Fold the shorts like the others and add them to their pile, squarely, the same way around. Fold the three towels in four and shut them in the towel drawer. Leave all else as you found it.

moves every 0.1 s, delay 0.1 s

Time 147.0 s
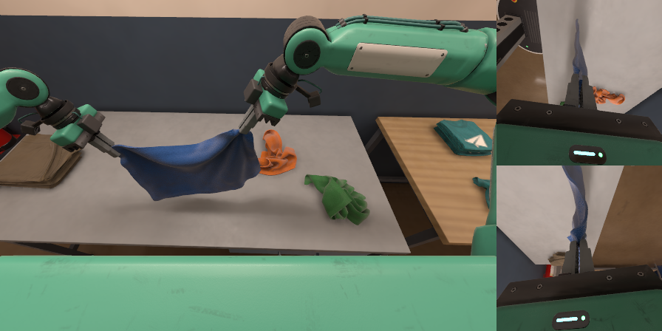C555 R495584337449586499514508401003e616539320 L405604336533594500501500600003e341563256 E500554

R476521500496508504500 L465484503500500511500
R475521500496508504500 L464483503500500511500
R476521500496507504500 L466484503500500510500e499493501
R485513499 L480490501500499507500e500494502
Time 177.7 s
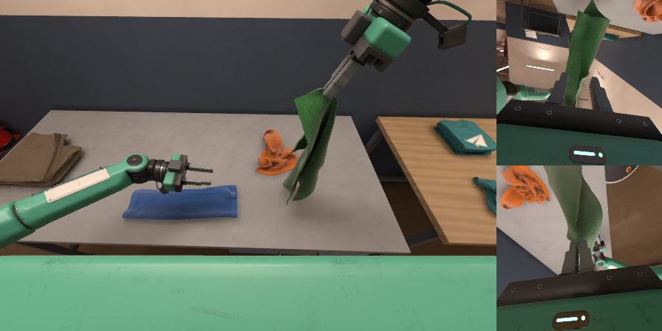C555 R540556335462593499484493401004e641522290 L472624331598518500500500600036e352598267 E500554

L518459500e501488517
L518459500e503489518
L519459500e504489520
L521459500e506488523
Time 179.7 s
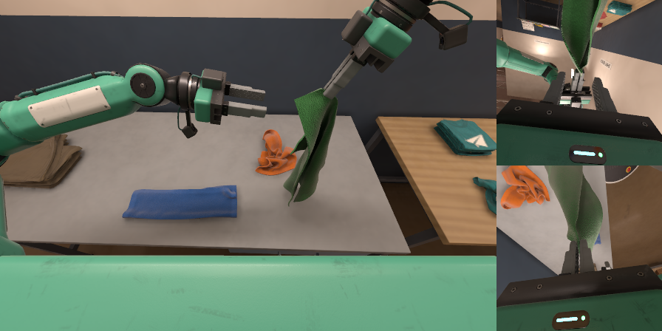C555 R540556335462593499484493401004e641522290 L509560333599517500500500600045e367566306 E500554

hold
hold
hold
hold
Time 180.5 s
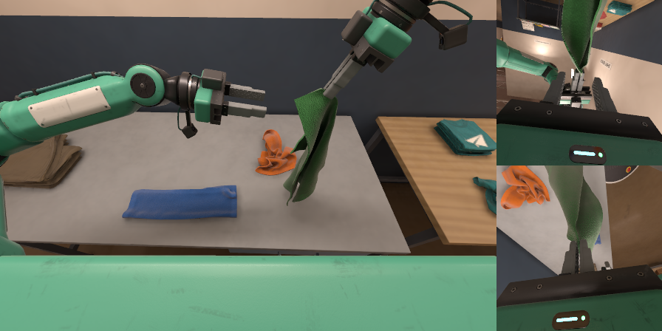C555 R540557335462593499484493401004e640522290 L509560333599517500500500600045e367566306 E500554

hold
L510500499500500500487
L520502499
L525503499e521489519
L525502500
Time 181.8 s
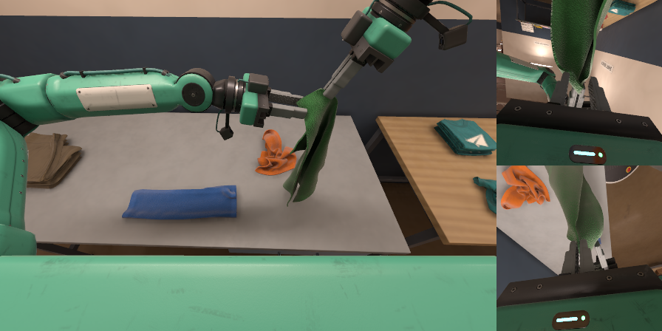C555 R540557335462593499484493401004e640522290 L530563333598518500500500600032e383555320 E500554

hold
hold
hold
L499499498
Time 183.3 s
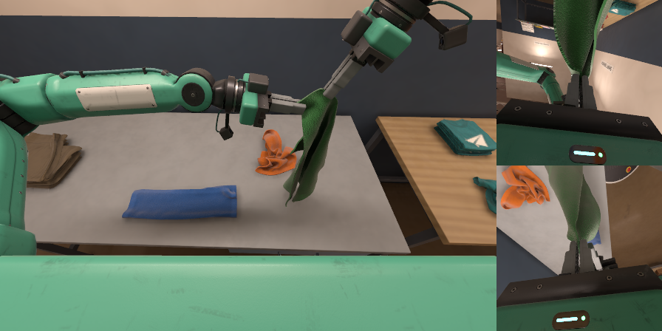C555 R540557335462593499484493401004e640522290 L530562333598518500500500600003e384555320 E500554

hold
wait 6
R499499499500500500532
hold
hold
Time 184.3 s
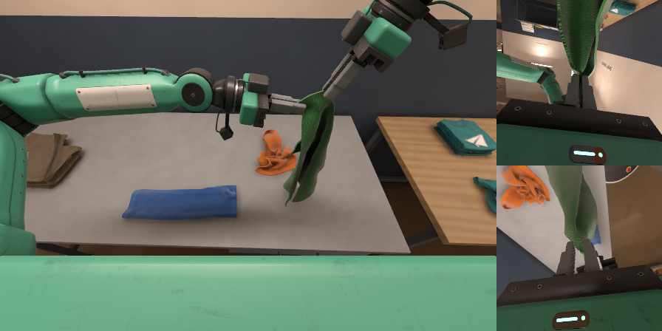C555 R540557335462593499484493402025e640522290 L530562333598518500500500600003e384555320 E500554

hold
hold
hold
hold
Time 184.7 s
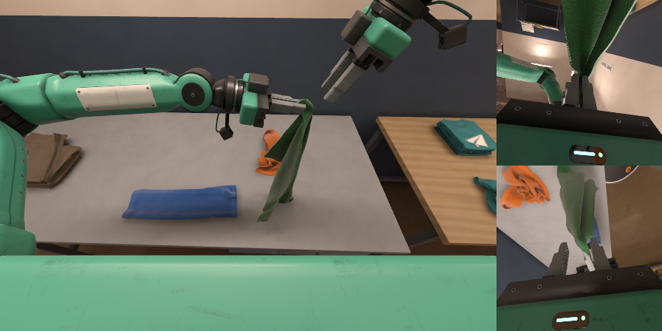C555 R540557335462593499484493402036e640522290 L530562333598518500500500600003e384555320 E500554

hold
R499499498
hold
L499499498
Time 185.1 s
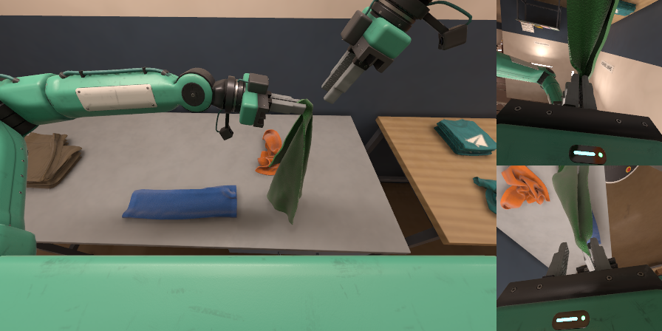C555 R540557335462593499484493402036e640522290 L530562333598518500500500600003e384555320 E500554

hold
hold
hold
hold
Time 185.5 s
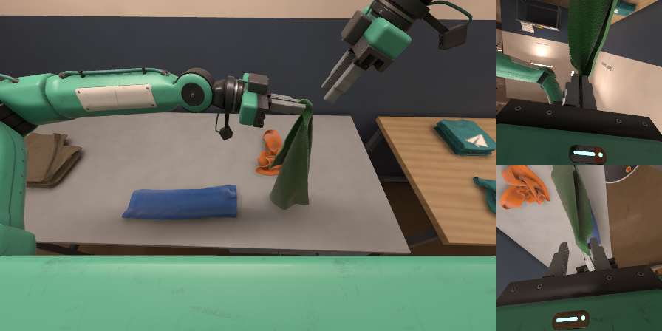C555 R540556335462593499484493402036e640522290 L529562333598518500500500600003e383555320 E500554

hold
hold
hold
hold
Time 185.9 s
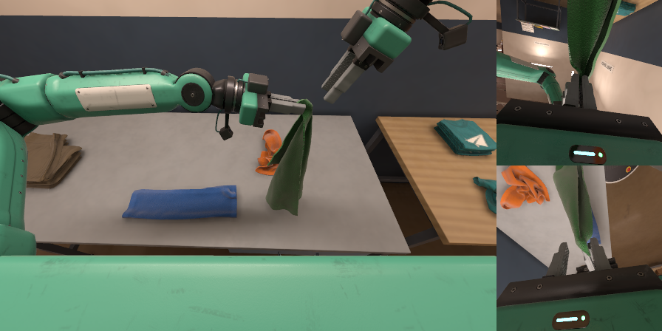C555 R540556335462593499484493402036e640522290 L529562333598518500500500600003e383555320 E500554

hold
R518492498501499505500 L499495499499500505500e503484501
R537485497502498510500 L498492499497499510500e505464500
R546485496503497512500 L500490498496498513500e506460499
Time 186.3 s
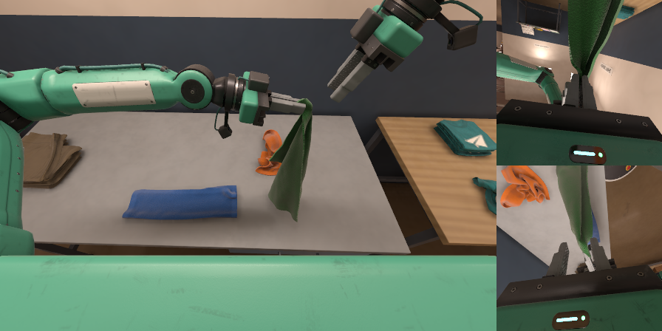C555 R545555334458591500486493401036e644524287 L529562333598522500500501600003e385552319 E500554

R543490495502497512500 L501491497495498513500e506464498
R536494497502497511500 L499491499495498512500e508467498
R529499498502497511500 L497493500494497511500
R525507498502498510500 L496492501492495510500
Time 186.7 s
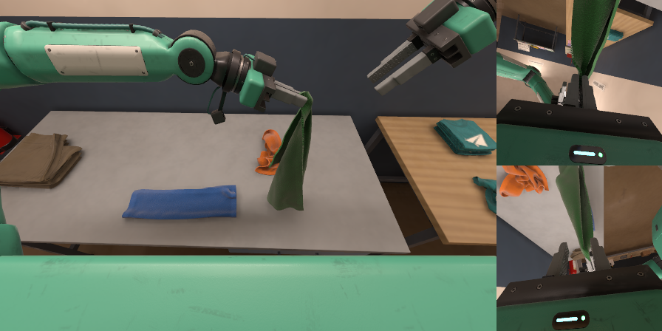C555 R564551334441581501492495400036e655538269 L529558333591541501495510599003e387531319 E500554

R525516497502498510500 L497492500491493510500
R525525496502498510500 L500492499490493510500
R525533495501499510500 L501492499490493510500
R522539496501499510500 L500493500490493509500
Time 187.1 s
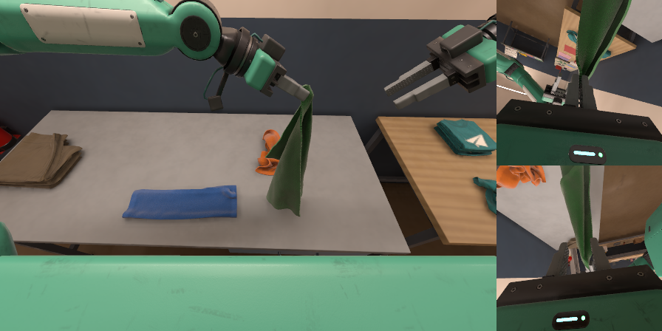C555 R575562333429571501495496400036e661549256 L529555334584555502483522596003e391519317 E500554

R520543497502498509500 L500493500491492509500
R517545497502498509500 L499493500491492509500e515476495
R515546496502499510500 L500493499490493509500e516478496
R514545496502499510500 L500494499490493510500e516482498
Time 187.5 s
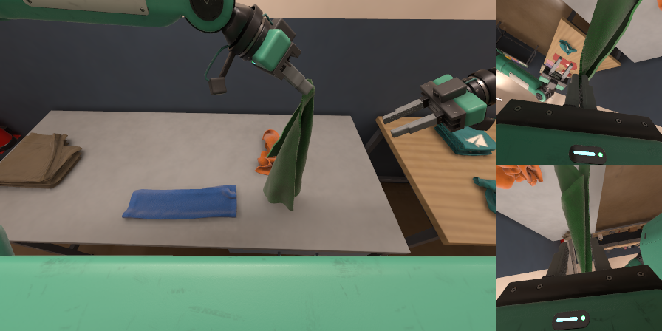C555 R582579332421561501498498400036e662554248 L529553334576564503471531590003e395511315 E500554

R512542497502499509500 L500494498491493510500e516484498
R509539498501499509500 L500494499491491508500e515484496
R506535497501499508500 L500495499491490507500e514484495
R504533497501500508500 L500494499492489506500e514483495
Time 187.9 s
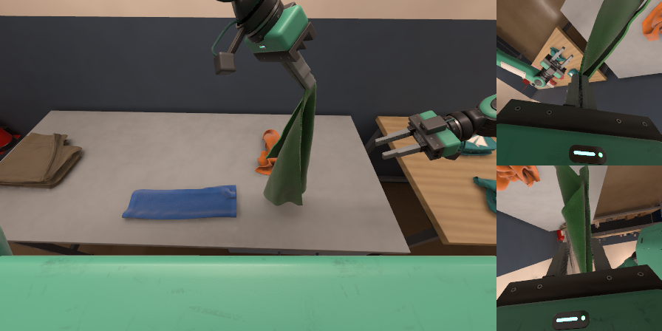C555 R588599331412548500500500400036e662557243 L530550334566575501454540579003e403502313 E500554

R504532497500500508500 L500494499493489506500e514483494
R504531497500500507500 L500494499492488506500e514484493
R504530498500500507500 L500495499492488506500e514486494
R502521499500500505500 L499496499495491504500e510490496
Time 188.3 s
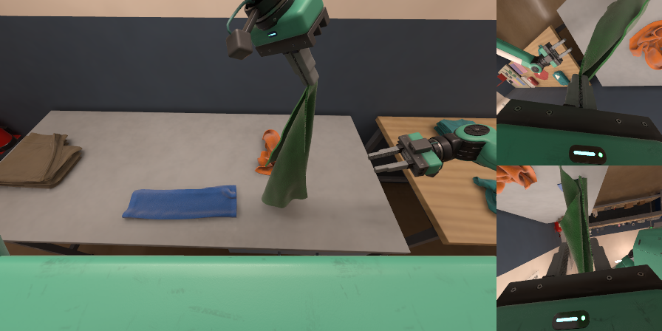C555 R590613331407537500500500400036e662558246 L531548334559581502438543565003e408495310 E500554

R500513499500500503500 L499497499497495502500e507494498
R499508498500500502500 L498498499498497501500
R499508498500500502500 L498498499498496502500
R500508498 L499498498498496502500
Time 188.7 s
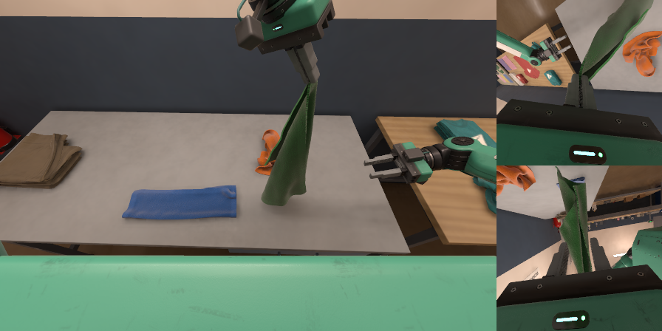C555 R590617331406533500500500400036e662559248 L531548334557582503433544560003e410493308 E500554

R501508499500500502500e499507504 L500498498498496502500e505498500
R500508499e499511502 L500498499498497501500
R500510498500500503500e499513502 L500497499497496501500e506497499
R500508499e498514501 L499497499497496502500
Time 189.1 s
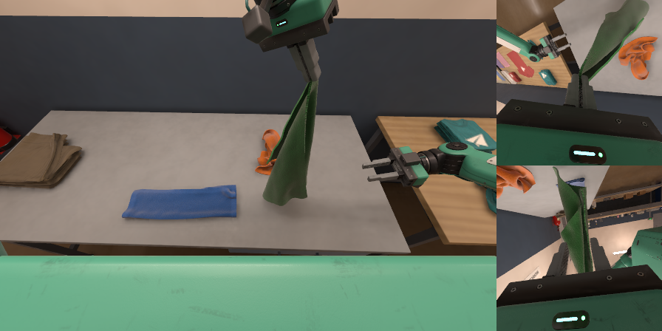C555 R591621331405530500500500400036e662562250 L531547334554584503428544554003e412491307 E500554

R500511498500500503500e498515503 L499497498498496502500
R500512498500500503500e498516503 L499499498498496502500
R500510499500501503500e498515502 L499498499497496502500
R500513498500501504500e498516501 L499498499496494503500
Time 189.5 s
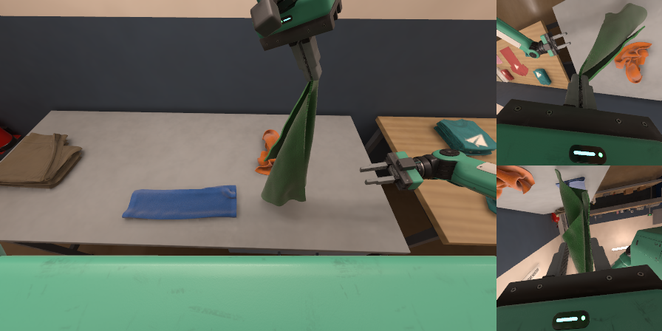C555 R591627331403526500500500400036e661568250 L531547334551586502424544548003e414489306 E500554

R500521498500500505500e496525502 L500497498494491504500
R500527498500500507500e493534504 L501496498493489505500
R500530498500500508500e491537504 L501496498493488506500e514498503
R500523498500500506500e492530504 L501497498494490505500e510503506
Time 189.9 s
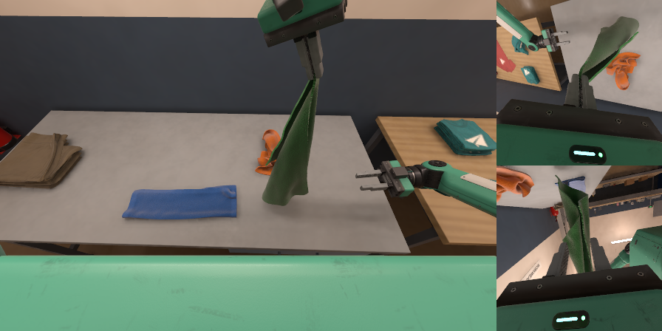C555 R592638330401516500500500400036e659581251 L532546334544590501415542532003e419486306 E500554

R499511499500500503500 L499499499
hold
hold
L498499498500499500500
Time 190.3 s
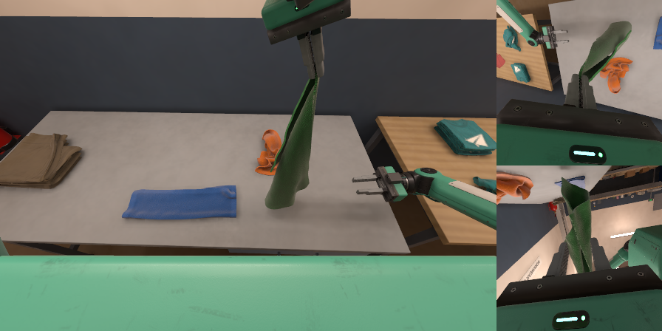C555 R592641330401513500500500400036e657584251 L532546334543591500413541527003e420487306 E500554

hold
hold
hold
R498499499
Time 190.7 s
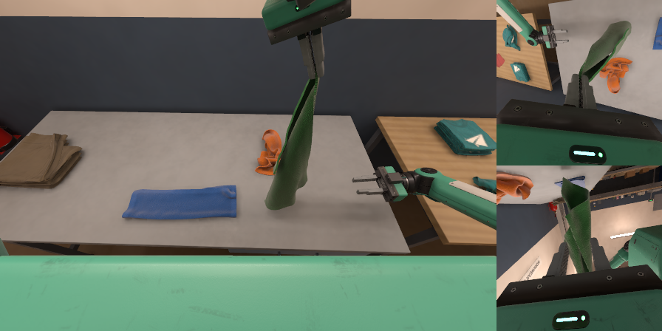C555 R592641330401513500500500400036e657584251 L532546334542591500412541526003e420487306 E500554

L497499498
R498498500
L498499499
R499499499
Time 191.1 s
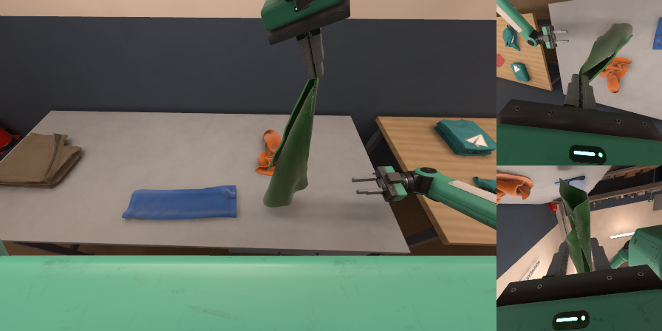C555 R592641330401513500500500400036e658584251 L532546334542591500413541526003e420487306 E500554

hold
hold
hold
hold
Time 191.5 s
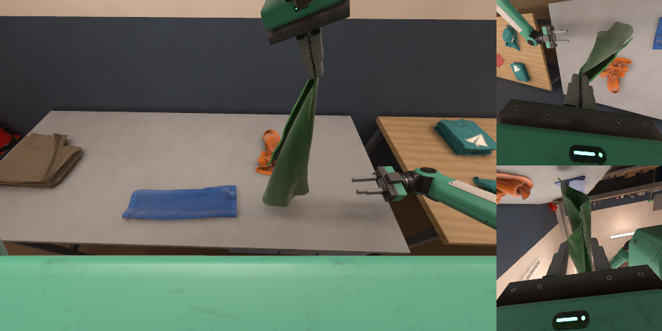C555 R592641330401513500500500400036e658584251 L532546334542591500413541526003e420487306 E500554

hold
hold
hold
hold
